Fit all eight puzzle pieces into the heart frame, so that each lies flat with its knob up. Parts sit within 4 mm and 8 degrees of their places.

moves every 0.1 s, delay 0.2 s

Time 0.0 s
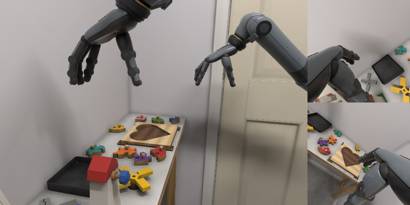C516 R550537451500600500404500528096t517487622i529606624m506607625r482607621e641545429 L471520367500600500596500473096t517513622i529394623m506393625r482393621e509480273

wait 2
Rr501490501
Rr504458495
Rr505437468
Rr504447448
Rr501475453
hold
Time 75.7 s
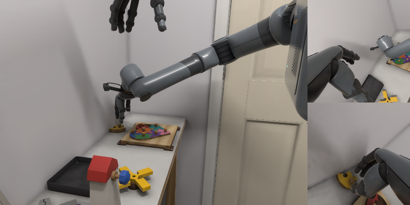C516 R461580474491600502474496596022t516527623i525566625m506566625r487540566e559511463 L487493393500600500576500435096t517513622i529394623m506393625r482393621e480453292

R500509500t500503500i500495500m500495500
Rt500503500i499495500m500495500
R500501500t500504500i499495500m500495500
Rt500504500i499494500m500495500
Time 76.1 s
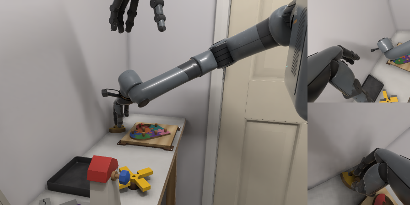C516 R460585474491600501473496596013t517531623i525560625m506560625r487540566e558513462 L487493393500600500576500435096t517513622i529394623m506393625r482393621e480453292

Rt500504500i499494500m500495500
Rt500504500i500495500m500497500
Rt501503499i500498499m500499499
Rt501507498i500497498m500497498r500500498
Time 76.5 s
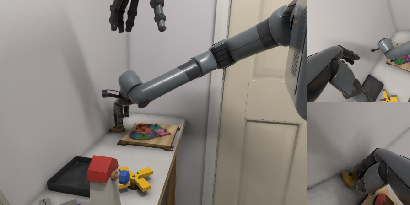C516 R460585474491600501473496596005t517534624i524555625m506555625r487540566e558513462 L487493393500600500576500435096t517513622i529394623m506393625r482393621e480453292

R501497499r500500497
R501491499t501505498
R502484500i500498499r500500497e502490506
R504481500r500500497
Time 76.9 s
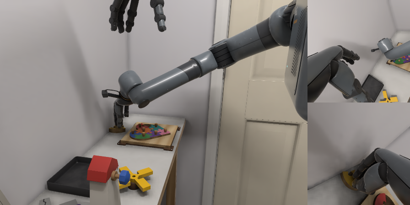C516 R460584474491600501473496596003t517535623i524554625m506555625r487541564e559513462 L487493393500600500576500435096t517513622i529394623m506393625r482393621e480453292

R503486499t500505499
Rr500500497
hold
hold
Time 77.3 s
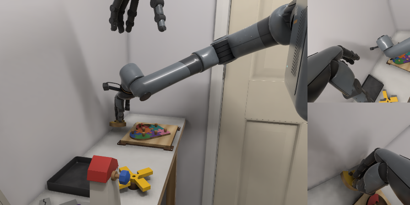C516 R461578474491600501473496596003t517535623i524554624m506555625r487541561e560509464 L487493393500600500576500435096t517513622i529394623m506393625r482393621e480453292

R503489500501494500500r500501499
R506480501502486499500
R510482503503476499500
R513490503504467498500t500506498r500501499
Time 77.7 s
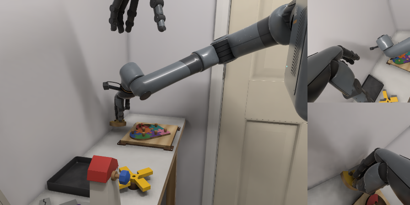C516 R462574474492600502464495593003t517535623i524554624m506555625r487541559e563507467 L487493393500600500576500435096t517513622i529394623m506393625r482393621e480453292

R515496504505461498500i500497499m500497498r500501498e536479518
R516499504505458497500t501507498m500496498e533477515
R517500504505457497500e530476512
R517501504505456496500
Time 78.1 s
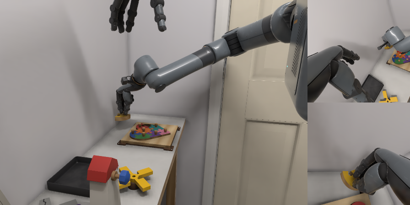C516 R467571475493600505426491567003t517536623i524554624m506555624r487542557e577499474 L487493394500600500576500435096t517513622i529394623m506393625r482393621e480453292

R516500504504458496500
R515500503504459496500e503464503
R513500503503466497500
R509499505503474497500
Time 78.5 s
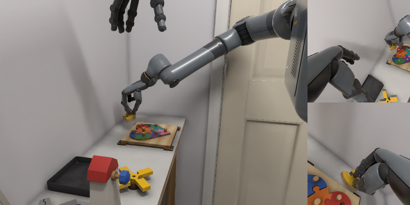C516 R474571477495599508401494510003t517536623i524554624m506555624r486542557e583487476 L487493394500600500576500435096t517513622i529394623m506393625r482393621e480453292

R508499504502478497500
R508499502502478497500
R509500502503475496500e502511501
R511500501503470495500e504523502
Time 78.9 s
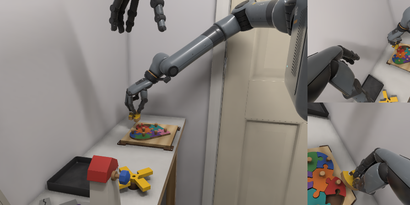C516 R479571478495599511406499467003t517536623i524554624m506555624r486542557e580478475 L487493393500600500576500435096t517513622i529394623m506393625r482393621e480453292

R513500502503467495500e500522501
R514499502503462494500
R515499502504459493500
R514500503504460492500
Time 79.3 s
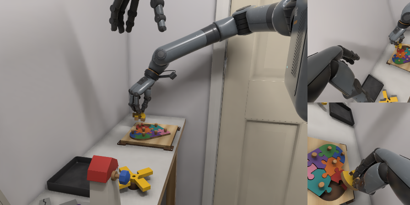C516 R483571479495599513427506432003t517536623i524554624m506555624r486542557e580486476 L487493394500600500576500435096t517513622i529394623m506393625r482393621e480454292

R513502503503464492500
R510505503502472494500
R507509502502482496500e485505495
R504512501502491498500e491502496
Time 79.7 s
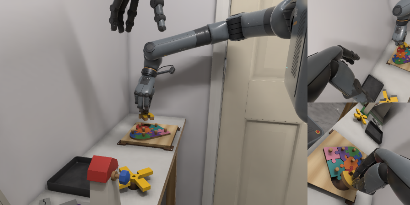C516 R489572480496599515474514404003t517536623i524554624m506555624r486542557e572490474 L487493393500600500576500435096t517513622i529394623m506393625r482393621e480454292

R502512500e494504498
R501508500t500507498
hold
hold
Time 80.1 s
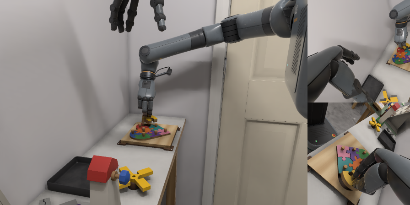C516 R491577480497599517487516402003t517536623i524554624m506555624r486542557e569492473 L487493393500600500576500435096t517513622i529394623m506393625r482393621e480453292

hold
hold
R500501500499499499500
R499502500498498499500
R499504499
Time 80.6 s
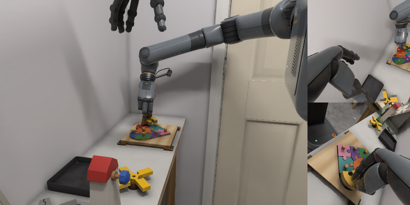C516 R491577480497599517487516402003t517536623i524554624m506555624r486542557e569492472 L487493393500600500576500435096t517513622i529394623m506393625r482393621e480453292

R500505499
R500505500500499499500
R500504500500498499500
R499504499500500500500
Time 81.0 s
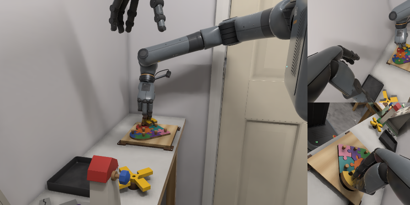C516 R490578480498599515488515402003t517536623i524554624m506555624r486542557e567494472 L487493393500600500576500435096t517513622i529394623m506393625r482393621e480453292

R500505500499502501500
R500504502497502500500
R500504503494501498500
R499504505491500497500
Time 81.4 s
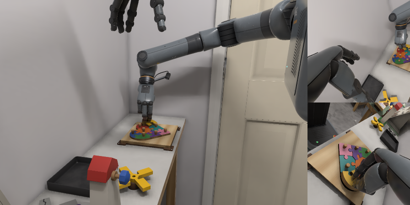C516 R490580480498599514488513402003t517536623i524554624m506555624r486542557e566495471 L487493393500600500576500435096t517513622i529394623m506393625r482393621e480453292

R497505505488500497500
R497504505489501497500
R497504505491501497500
R501500499503500501500
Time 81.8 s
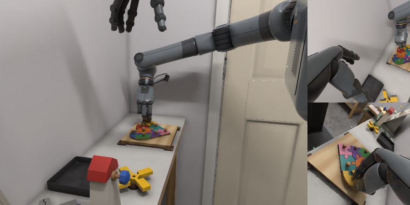C516 R490582482501600499488499401002t517536623i524554624m506555624r486542557e556501465 L487493393500600500576500435096t517513622i529394623m506393625r482393621e480453292

R502500496506499501500
hold
hold
hold
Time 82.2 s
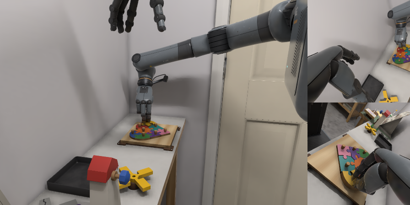C516 R490582481502600499488499401002t517537623i524555625m506555624r486542557e557501466 L487493393500600500576500435096t517513622i529394623m506393625r482393621e480453292

hold
hold
R501500500500501500500
R500500501498502500500
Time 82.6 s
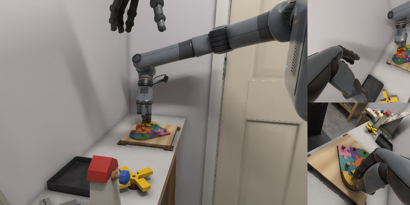C516 R490582481502600499488500401002t517537623i524555625m506555624r486542557e558501466 L487493393500600500576500435096t517513622i529394623m506393625r482393621e480453292

R498501503494502499500
R497502504492501499500
R497502503494500499500e468513469
R500502500e474508477
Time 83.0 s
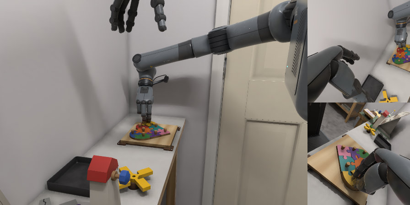C516 R490583482502600492485492401002t517537623i524555625m506555624r486542557e551504461 L487493394500600500576500435096t517513622i529394623m506393625r482393621e480453292

R502502499499500499500e487503487
hold
hold
hold
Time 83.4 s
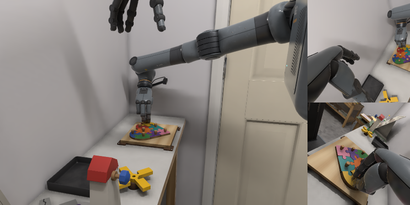C516 R490583482503599489485489402002t517537623i524555625m506555625r486542557e544506455 L487493393500600500576500435096t517513622i529394623m506393625r482393621e480453292

R500498500e508499508
R500496500501500500500
R501496500505500501500
R503498496508500502500
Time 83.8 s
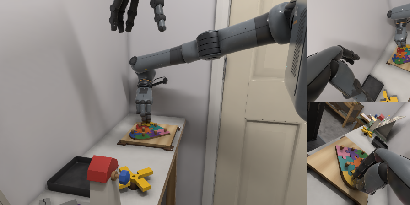C516 R490583482503599489485490402002t517537623i524555625m506555625r486542557e548505458 L487493393500600500576500435096t517513622i529394623m506393625r482393621e480453292

R505500494509501503500
R503499494509501504500
R502499495508501503500
hold
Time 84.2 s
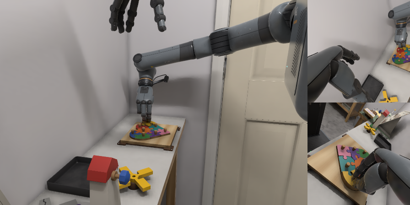C516 R490582481501600501485501401002t517536623i524555625m506555624r486542557e563501469 L487493394500600500576500435096t517513622i529394623m506393625r482393621e480453292

hold
hold
R500500501498499499500
R498501505492499498500
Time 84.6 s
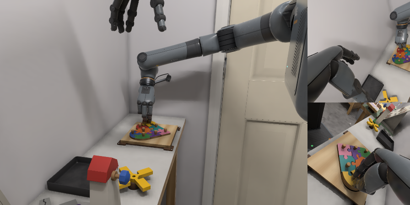C516 R490582481499600507484507401002t517536623i524555625m506555624r486542557e566500470 L487493393500600500576500435096t517513622i529394623m506393625r482393621e480453292

R495502507487499497500
R495503506488499497500
R498503502492500498500
R501502499497500498500e474504474
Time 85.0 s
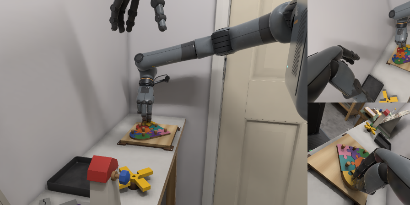C516 R490582482502600493486494401002t517536623i524555625m506555624r486542557e551505461 L487493394500600500576500435096t517513622i529394623m506393625r482393621e480453292

hold
hold
hold
hold
